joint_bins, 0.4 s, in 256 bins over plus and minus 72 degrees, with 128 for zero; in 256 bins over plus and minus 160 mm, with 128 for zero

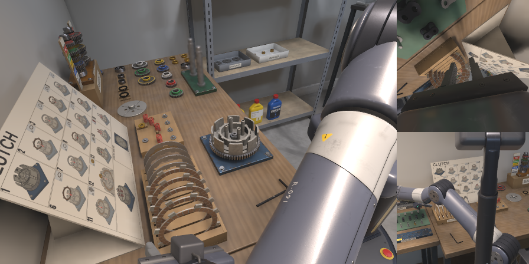R joints -32 70 37 -51 91 -40, 662 174 972, 25 -76 -60, 93 0 38, 32. Torso joints 525. Base. Camera 635 364 1344, -20 -76 -63, -95 31 -8

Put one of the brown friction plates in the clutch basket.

130 126 133 127 125 130 67 128 128 128 128
